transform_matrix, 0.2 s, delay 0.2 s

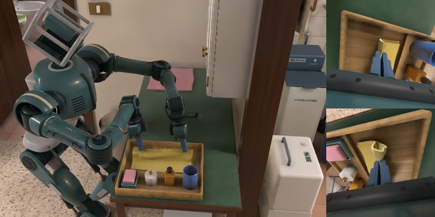R 379 -21 82, 25 -16 -95, -26 94 -23, 4. L 559 31 86, 26 -15 -95, 25 -94 22, 4. Base. Camera 896 -1046 1116, -30 75 -59, 93 36 -2
right matrix: -0.932 -0.260 0.252 0.379 -0.305 0.938 -0.161 -0.021 -0.195 -0.228 -0.954 0.082; gripper: 0.004
left matrix: 0.935 0.246 0.257 0.559 0.290 -0.945 -0.152 0.031 0.205 0.216 -0.954 0.086; gripper: 0.004
base: 0.000 0.000 0.000

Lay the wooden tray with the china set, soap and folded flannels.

right matrix: -0.925 -0.248 0.290 0.369 -0.333 0.894 -0.299 0.019 -0.185 -0.373 -0.909 0.047; gripper: 0.000
left matrix: 0.927 0.237 0.292 0.549 0.322 -0.901 -0.290 0.070 0.195 0.363 -0.911 0.051; gripper: 0.001
